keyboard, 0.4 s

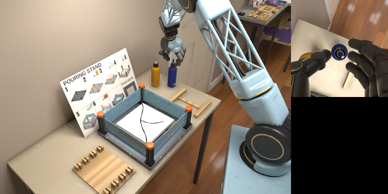R 157 704 1242, 16 92 36, 94 -3 -35, 35, tips 0 -30 176, 30 27 178, 0 28 178, -30 27 178. Base. Camera 897, 0 62 78, 100 0 0

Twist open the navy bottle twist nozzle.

> r27 w2 k8 e12 j6 x7 thumb 0 2 -1 index 0 -2 0 middle 0 -1 0 ring 0 -2 0
